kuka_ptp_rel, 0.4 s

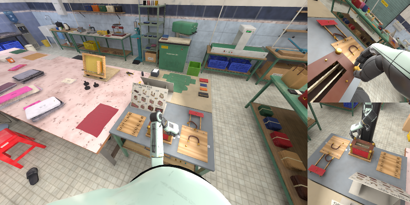R joints -23 10 104 -41 -113 79, 537 60 158, 0 0 -100, 30 -95 1, 16, tips 19 38 148, 31 73 150, 8 72 149, -14 51 67. Torso joints 766. Base. Head 23 46. Camera 104 32 940, 64 27 -72, 39 -92 0

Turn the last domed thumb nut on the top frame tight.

PTP_REL {A1 1.11, A2 -4.97, A3 6.48, A4 3.57, A5 9.36, A6 -14.53}
GRIP(18.4)
SET_thumb({thumb_x -1.9, thumb_y -11.0, thumb_z 2.9})
SET_index({index_x 1.1, index_y 4.9, index_z 1.4})
SET_middle({middle_x 0.0, middle_y 3.9, middle_z 1.5})
